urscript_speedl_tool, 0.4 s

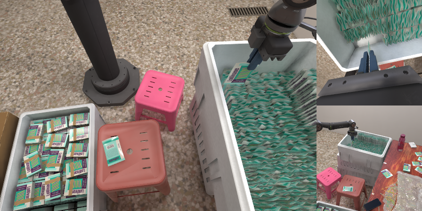R 278 399 353, 0 100 0, 4 0 -100, 5. Camera 1193, 0 88 47, 100 0 0

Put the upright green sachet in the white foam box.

speedl(in_tool([-0.041, -0.004, 0.069, 0.00, 0.00, -0.02]), a=5)
rq_move(242)
